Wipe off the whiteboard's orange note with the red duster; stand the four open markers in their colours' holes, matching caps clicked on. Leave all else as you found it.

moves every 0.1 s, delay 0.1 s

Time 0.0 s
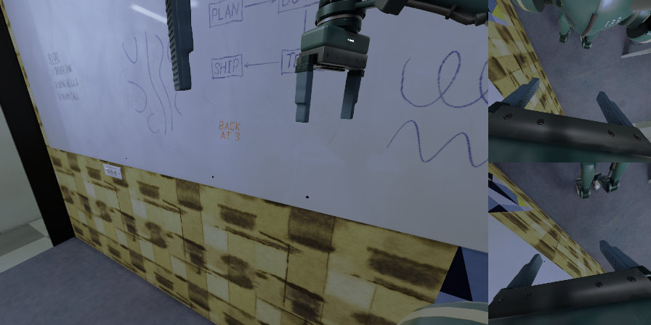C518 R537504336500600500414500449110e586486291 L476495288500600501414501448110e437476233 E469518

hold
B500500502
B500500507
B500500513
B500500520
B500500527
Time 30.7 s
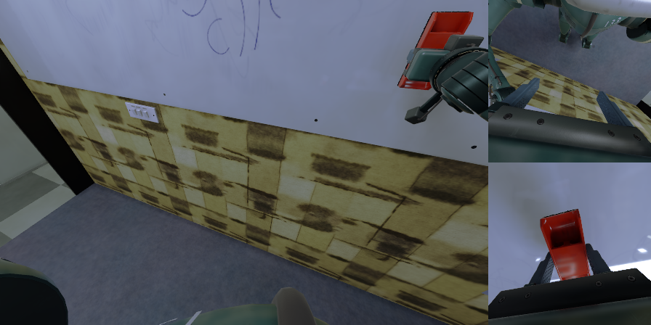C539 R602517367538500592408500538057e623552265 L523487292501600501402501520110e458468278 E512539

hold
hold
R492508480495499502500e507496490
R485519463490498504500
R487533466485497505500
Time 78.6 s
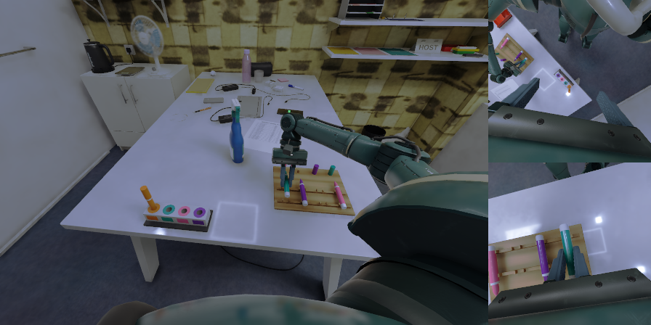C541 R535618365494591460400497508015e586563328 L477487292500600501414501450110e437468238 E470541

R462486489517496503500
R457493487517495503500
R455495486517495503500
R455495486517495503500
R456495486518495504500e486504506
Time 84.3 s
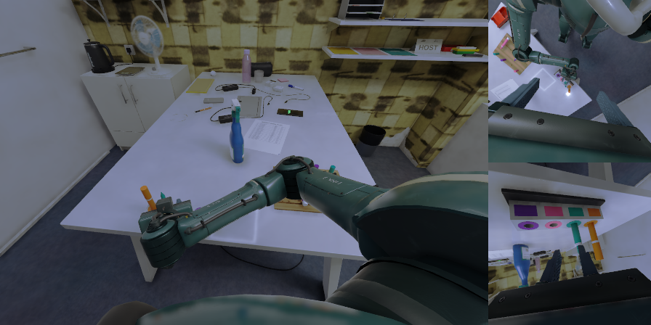C541 R454607336470557577406498465032e535576331 L477487292500600501414501450110e437468238 E470541

R553500520493505498500e552491510
R552502521494505499503e553490506
R552503522493506499500e555489502
R551502521493505499500e554485498
R552502521493505498500e555482495
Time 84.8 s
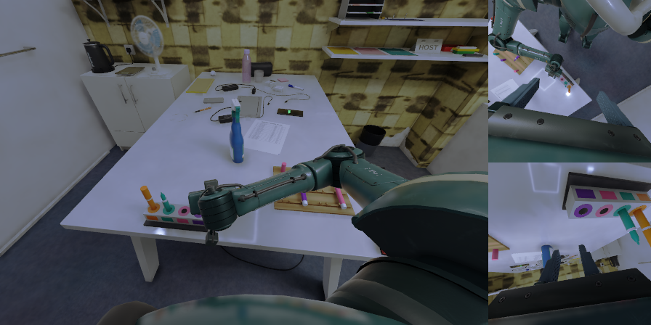C541 R482607347478567571403496475035e564570333 L477487292500600501414501450110e437468238 E470541

R552503521494505498500e553480491
R552503521494505499500e552479486
R551503520493505499500e550476483
R552502521493505499500e546473480
R551501521493505498503
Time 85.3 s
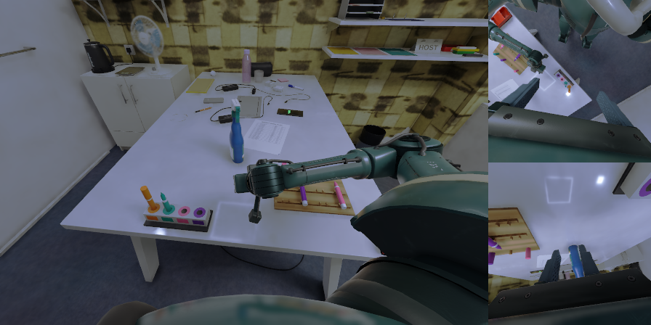C541 R510608358486576564401495484035e592558326 L477487292500600501414501450110e437468238 E470541

R552502521493505498500
R551503520493505499500
R552503521494505499500
R552502520494505498500
R552502520493505498500
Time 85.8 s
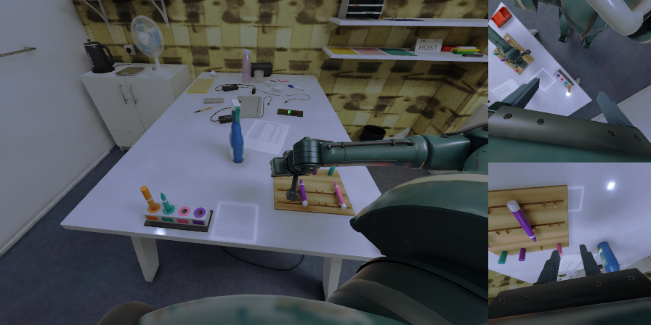C541 R538609369493583555400496494038e609545313 L477487292500600501414501450110e437468238 E470541

R551502520493505499500
R551502520493505499500
R551502520493505499503
R552502520493505499500
R551502519493504498500
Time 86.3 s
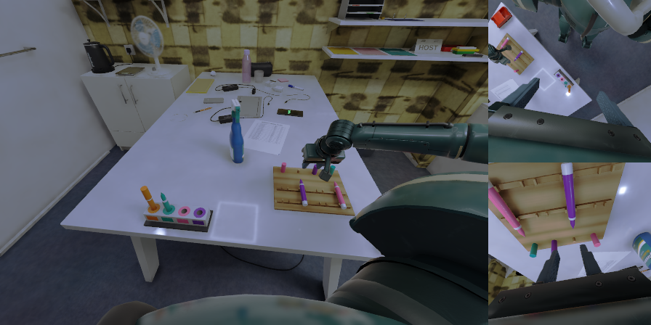C541 R566610380499590544400497504041e615538304 L477487292500600501414501450110e437468238 E470541

R551502520493504498500
R548505519494505499500
R540518516495504499500
R526530511496502499500
R513524506498501499500
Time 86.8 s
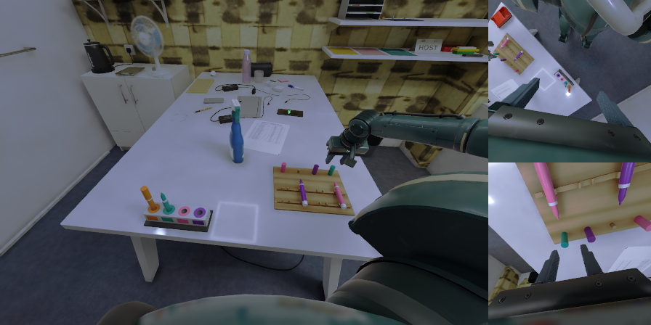C541 R589619390503594534401500511041e614540306 L477487292500600501414501450110e437468237 E470541

R504509502
hold
hold
hold
hold
R500512504500500500495
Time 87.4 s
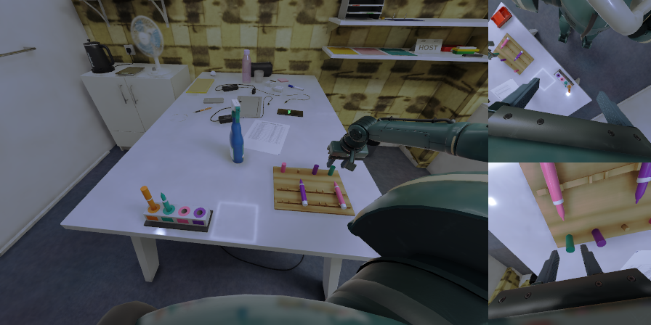C541 R589620390504594534401500511041e613540307 L477487292500600501414501450110e437468237 E470541

R500524508
R500528509
R501522508
R501512504
hold
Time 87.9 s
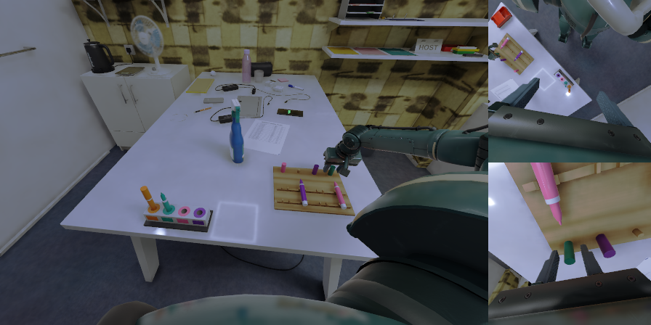C541 R589630394504594534401500511038e610546312 L477487292500600501414501450110e437468237 E470541

hold
R500499500500500500464
hold
hold
hold
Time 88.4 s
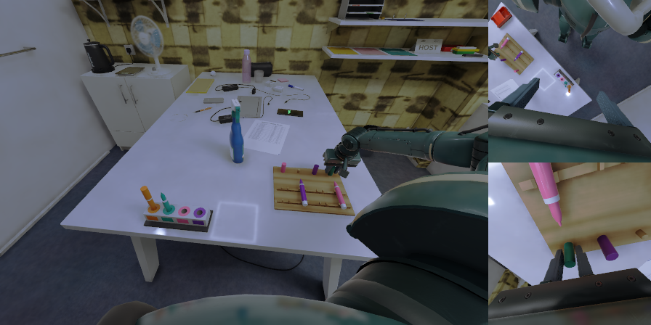C541 R589631394504594534401500511019e610546312 L477487292500600501414501450110e437468238 E470541

hold
hold
R500484501
R500467501
R498455499
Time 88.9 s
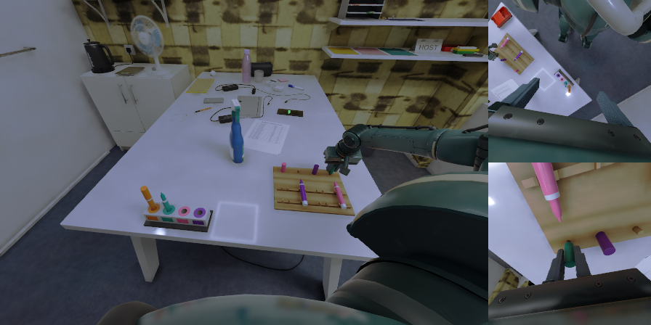C541 R589624394504594534401500511018e611544310 L477487292500600501414501450110e437468237 E470541

R493452497
R478459493500498500500
R463471488500496500500
R454483484500495500500
R450491482500494500500
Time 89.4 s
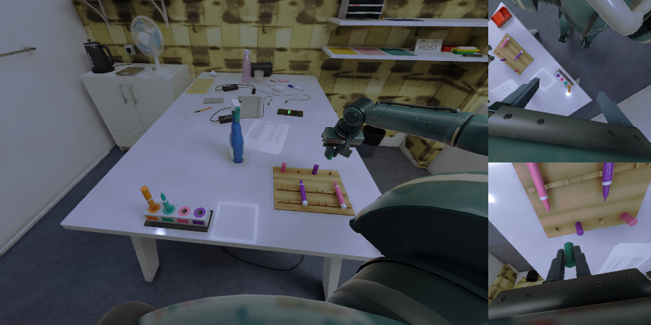C541 R575605389502594534400500506018e613540307 L477487292500600501414501450110e437468238 E470541

R449494481500494500500
R449495482500494500500
R449495482500494501500e489507515
R449494481500494501500e487505517
R449493481500494500500e483508519
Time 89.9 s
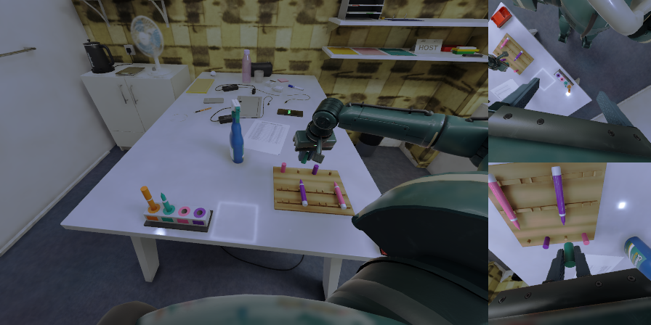C541 R548602378498594534400500495018e608543314 L477487292500600501414501450110e437468237 E470541

R449494482500494500500
R449495481500495500500
R449494482500495500500
R449494482500494501500
R449494481500494501500
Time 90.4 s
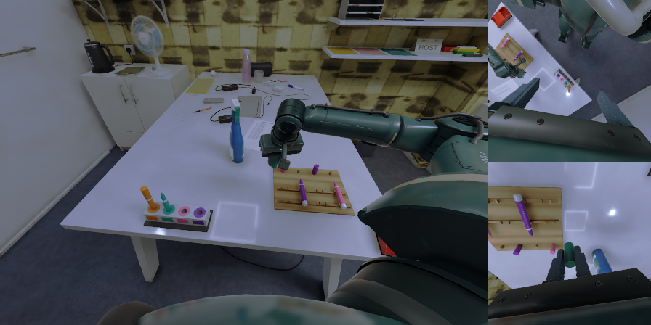C541 R517599367494594534401500483018e594550326 L477487292500600501414501450110e437468238 E470541

R449494481500494500500e464508522
R449494481500494500500e458504522
R450494481500494500500
R450494481500495500500
R449494482500495501500
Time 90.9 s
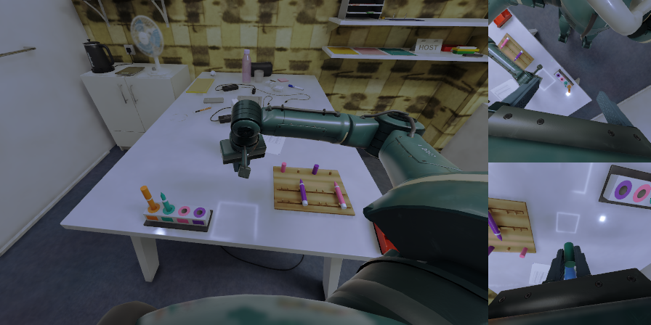C541 R493595358491594533404500474018e572553337 L477487292500600501414501450110e437468238 E470541

R449494481500494501500
R449494481500494500500
R450494481500494500500
R448494482500494500500e450495502
R449495484500495501500
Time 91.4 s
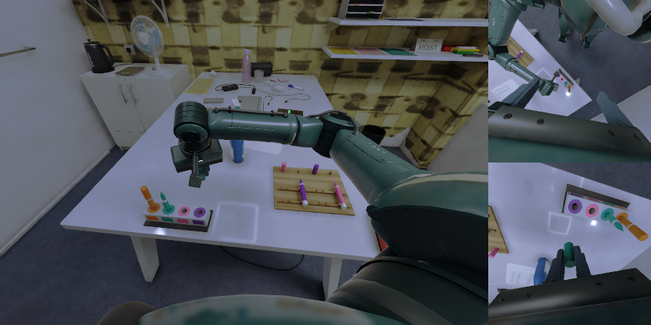C541 R462592347487594532407500462018e545554340 L477487292500600501414501450110e437468238 E470541

R448496488500497501500
R449500492500498500500
R460509496
R473516498
R487513500
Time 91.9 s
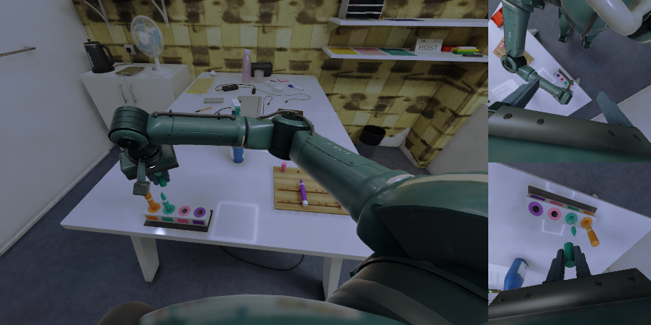C541 R442595344487594531408500460018e523554336 L477487292500600501414501450110e438468238 E470541

hold
hold
hold
R500509499
R499518497
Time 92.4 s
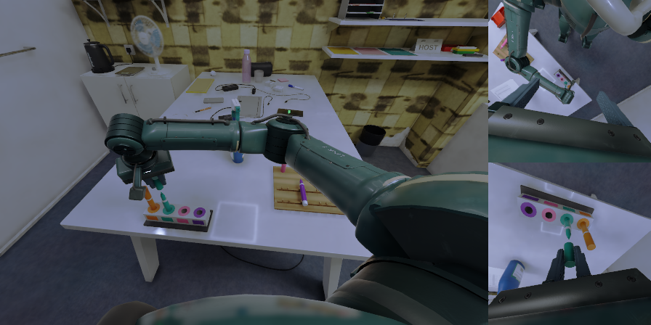C541 R441597343486594531408500460018e522555335 L477487292500600501414501450110e437468238 E470541

R499523497500500501500
R500522499
R500521500
R500520500e501507498
R500519500e500506498
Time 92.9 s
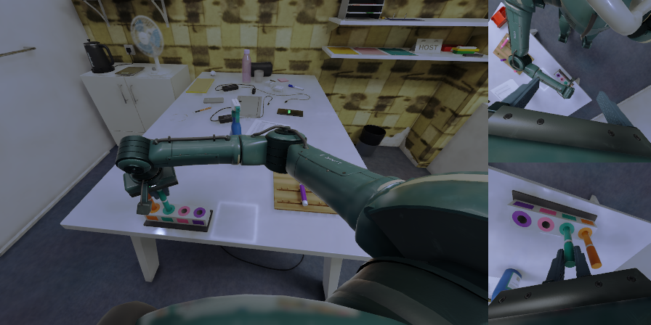C541 R440608343485594532408499460018e523561334 L477487292500600501414501450110e437468238 E470541

R501522500e501507498
R501524500
R502521500
R502508500
R502494500
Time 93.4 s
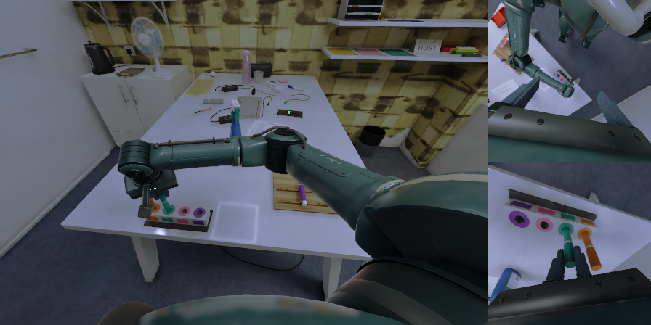C541 R440608343485593533408499460018e523560335 L477487292500600501414501450110e437468238 E470541

R501491500
hold
R500497499
hold
R500500499
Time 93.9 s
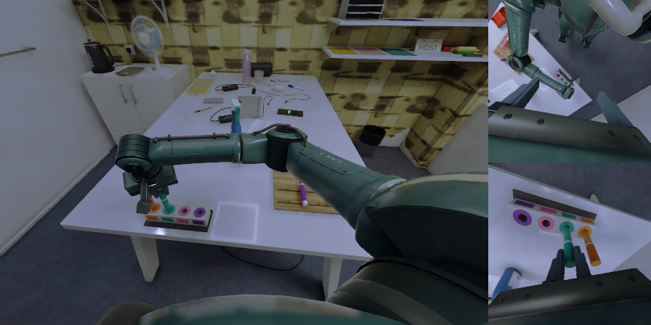C541 R441606343486594532408499460018e523559334 L477487292500600501414501450110e437468237 E470541

R500503499
R500507499499500500516
hold
R500502500
hold
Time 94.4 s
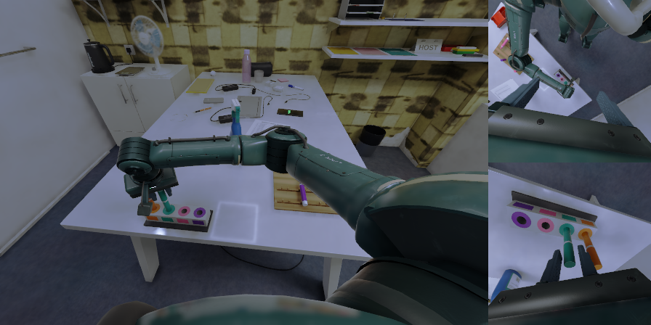C541 R441608343486594531408499460034e523560334 L477487292500600501414501450110e437468238 E470541

hold
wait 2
R505479495
R513461491499501499500
R529468496496503499500e523486511
R545491504493504499500
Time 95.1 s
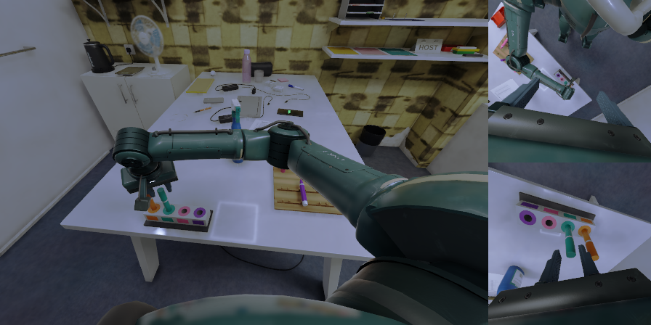C541 R445598340486594530408499461034e527556337 L477487292500600501414501450110e437468238 E470541

R553503510491505498500
R554507510490505498503
R555508510490505498500
R555508511490505498500
R554508511490505498500
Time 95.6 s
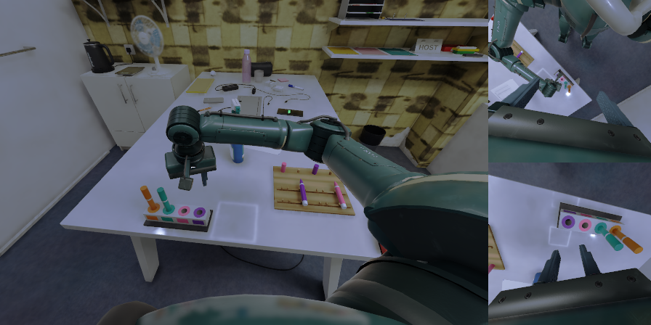C541 R473599345490598515405495470037e555558339 L477487292500600501414501450110e437468238 E470541

R553508511491505498500e548496493
R553507511491506498500
R553507510490506498500
R553507510490505498500
R554507511491505498500
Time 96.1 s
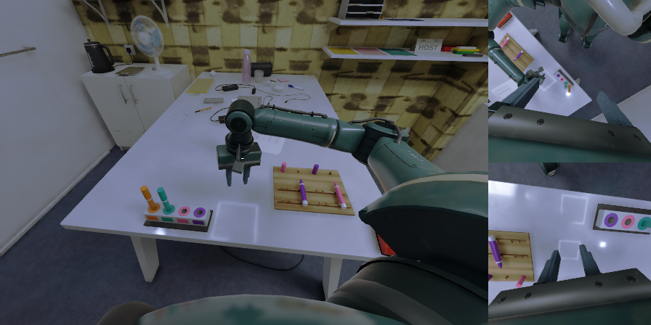C541 R502603351494600498402494481037e579556333 L477487292500600501414501450110e437468238 E470541

R554507511491505498500
R554507511490505498503
R554507511490505498500
R553507510491505498500
R553506510491505498500
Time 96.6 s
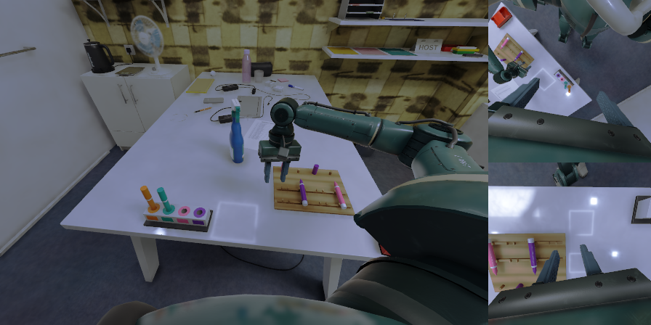C541 R531606357496598481401494491040e596552324 L477487292500600501414501450110e437468238 E470541

R552506511491505498500
R553506511491505498500
R553506510491505498500
R553506510490505498500
R553506510490505498500
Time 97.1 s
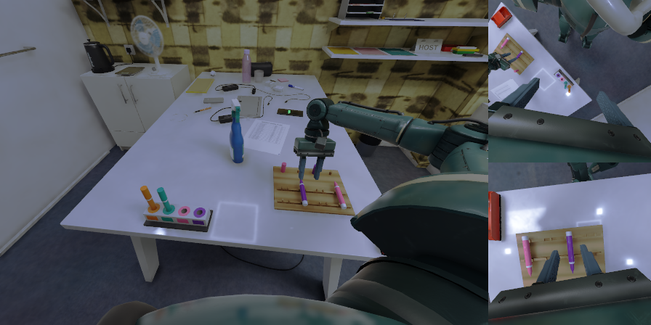C541 R559610363495594465400496501040e602550319 L477487292500600501414501450110e437468238 E470541

R552506511491505498500e497499503
R551508510491505497500
R540519507493504498500
R528530503495503498500
R515522501
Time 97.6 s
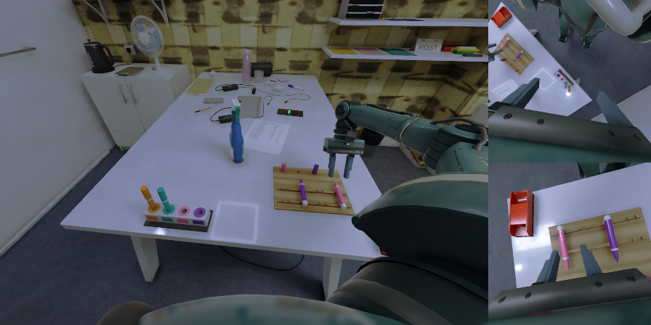C541 R584616368494587451401499511040e598553322 L477487292500600501414501450110e437468238 E470541

R505509500
hold
hold
hold
hold
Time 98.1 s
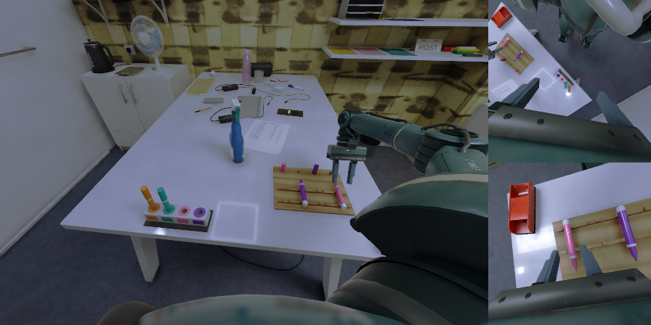C541 R587621368495587451401500511040e597554323 L477487292500600501414501450110e437468238 E470541

R498513492500500500494
R497527484
R498529482
R499522486
R499512493
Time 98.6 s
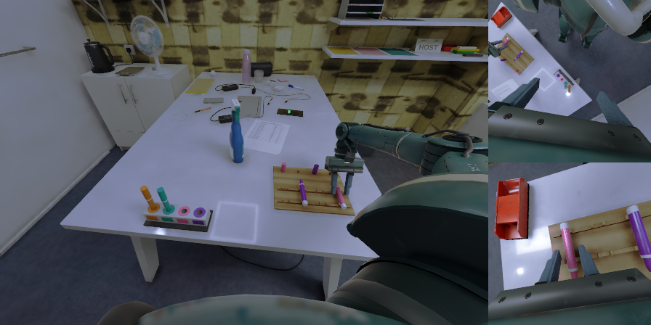C541 R586631361495587450401501511034e600556320 L477487292500600501414501450110e437468238 E470541

R499505498500500501500
hold
R500500500500500500466
hold
hold
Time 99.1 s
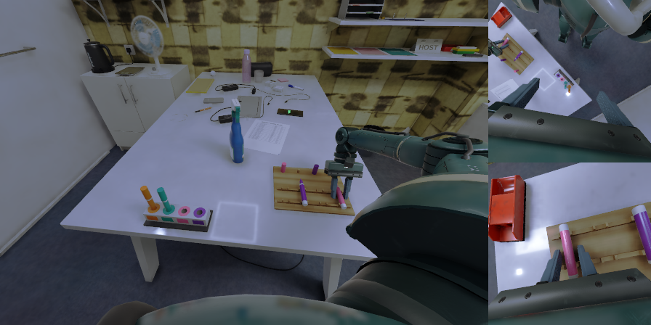C541 R585632361494587450401500511022e600556320 L477487292500600501414501450110e437468238 E470541

hold
hold
hold
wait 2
R500480501502500501500
R498462501505499501500
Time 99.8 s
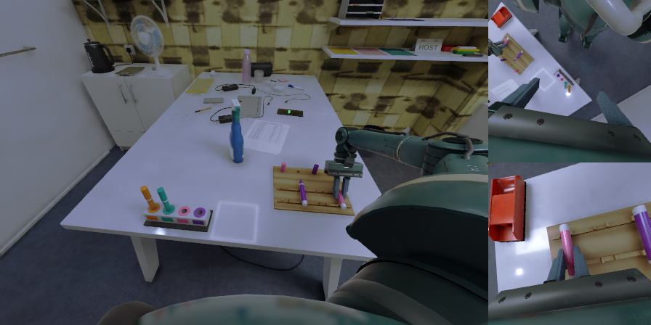C541 R585630361494587451401499511015e601555319 L477487292500600501414501450110e437468237 E470541

R488456499510498501500
R475462496513496502500
R462475493515496503500
R452488490516496503500
R446495489516496503500
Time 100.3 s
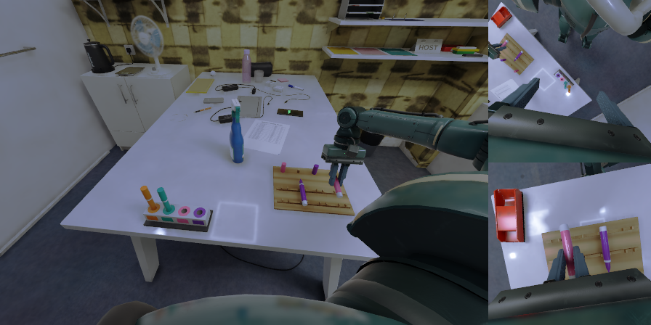C541 R570613358494596474400495504015e611543310 L477487292500600501414501450110e437468238 E470541

R446496489516496503500
R445496489516495503500
R445495489516495503500
R445495489516496503500
R445495489516496503500
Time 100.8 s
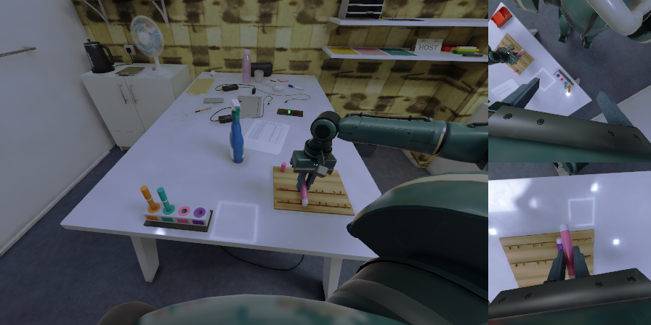C541 R541611352491600503401491494015e609545312 L477487292500600501414501450110e437468238 E470541

R446494489516496503500e484514518
R447494489516496503500
R446494489516496503500
R445494488515496503500
R446493488516496503500
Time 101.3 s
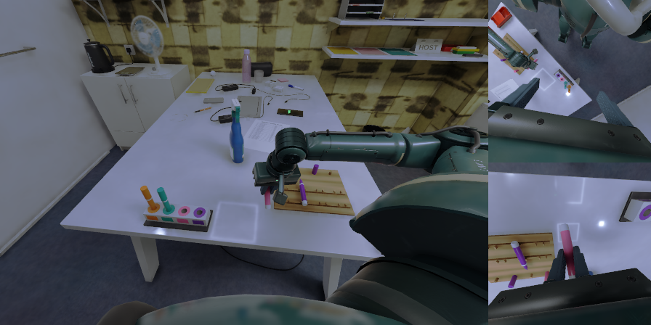C541 R512607345485594530402490483015e595556324 L477487292500600501414501450110e437468238 E470541

R446493489516496503500
R445493488516495503500
R447493488516496503500e443521516
R446493488516496503500e438517512
R445492488516496502500e438515508
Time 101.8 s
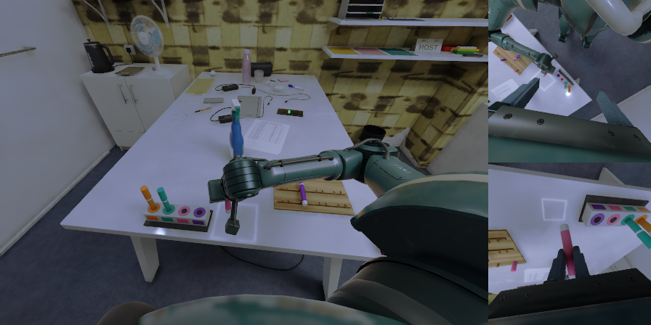C541 R483604339477580555404491473015e565569334 L477487292500600501414501450110e437468238 E470541

R446492487516495502500e439512503
R446492487517495503500e441508499
R449494492517496503500e448504496
R454497500516496503500
R472504514514496502500
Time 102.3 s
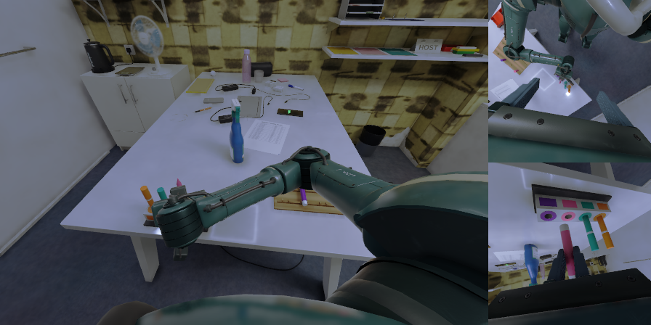C541 R455601335470559575407497464015e535573333 L477487292500600501414501450110e437468238 E470541

R490509526511496502500
R500513523506497501500
R502514512502499500500
R501509503
R501504501500500500500
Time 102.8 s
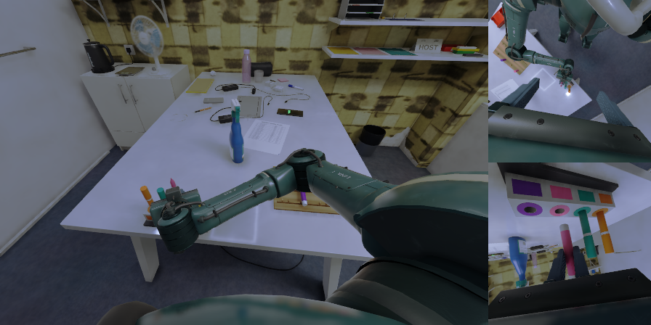C541 R452606343466550580408500461015e538574332 L477487292500600501414501450110e437468238 E470541

R501501500
hold
R500501500
R501508501e500500500
R501516501
R501516501
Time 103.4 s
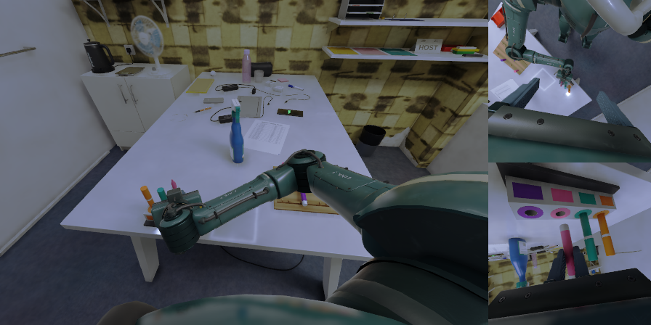C541 R453609343466550580408500461015e538574332 L477487292500600501414501450110e437468238 E470541

R500513500
R500513500
R500517500
R500520500
R500520500e499505497
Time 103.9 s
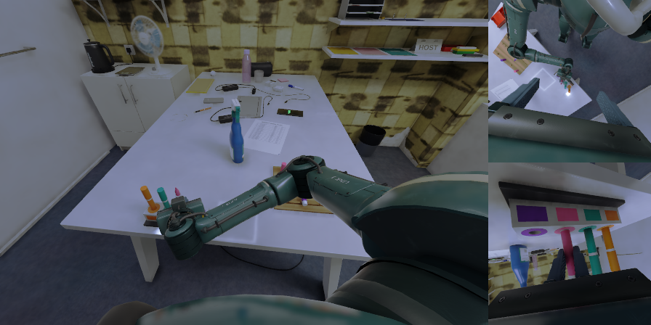C541 R453617343466550580408500461015e539578330 L477487292500600501414501450110e437468238 E470541

R500513499
R499504500
hold
R500500500
R501500500500500500517
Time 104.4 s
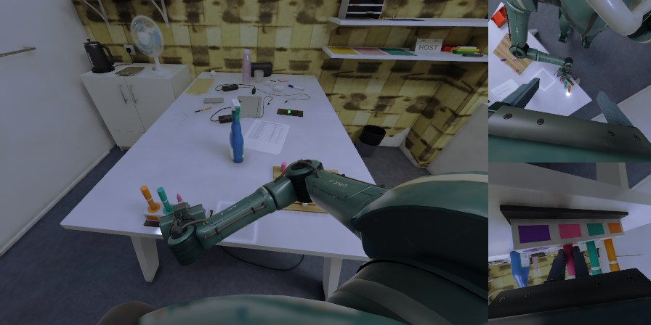C541 R453622343466550580408500461015e538579329 L477487292500600501414501450110e437468238 E470541

hold
R500500500
hold
hold
hold
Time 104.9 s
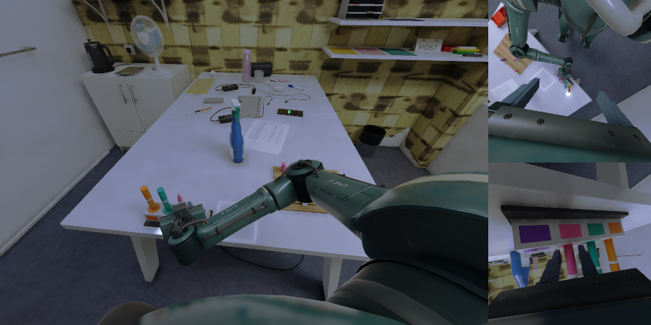C541 R453622343466550580408500461032e538579330 L477487292500600501414501450110e437468238 E470541

hold
hold
hold
hold
hold
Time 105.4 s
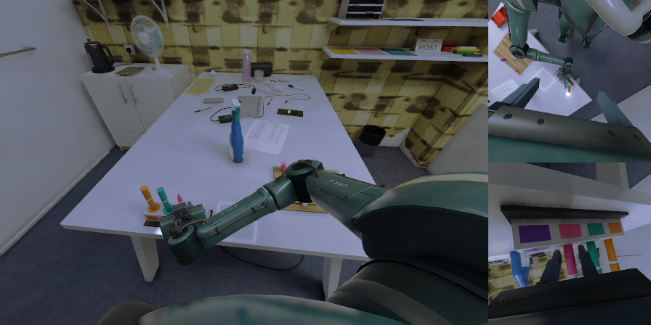C541 R453622343466550580408500461032e538579330 L477487292500600501414501450110e437468238 E470541

hold
R507485485499500500500
R514471471498501500500
R522464477496503499500e507493505
R528467494493506499500e514488509
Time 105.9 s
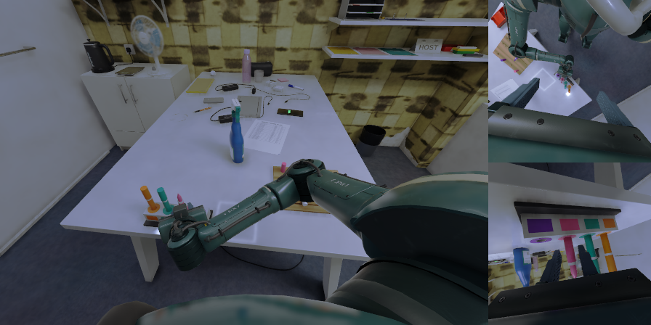C541 R457614336466552579408499461032e540578331 L477487292500600501414501450110e437468238 E470541

R536479513491507499500e530486510
R542493526490507498503e543486508
R544500533490508498500e549485505
R544503534490508498500e549484501
R544504534490507498500e548483498
